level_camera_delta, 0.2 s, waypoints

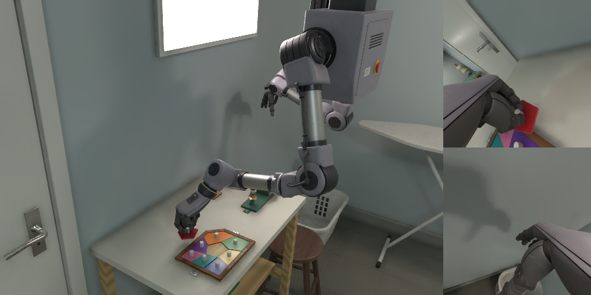R 247 592 1810, -5 100 3, -24 -4 97, 96, tips 15 -12 123, 26 105 124, 5 106 125, -16 106 122, -40 102 103. L -94 760 1043, -1 100 -5, 93 3 36, 5, tips 15 -36 124, 21 -56 125, 5 -57 125, -12 -43 56, -28 -40 51. Base. Camera 1671, 1 41 91, 100 -2 0

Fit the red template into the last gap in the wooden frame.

R500500500500500500500 L545500482498518499495t501490497i500506498m500505498r500500500l500501500 B500500500
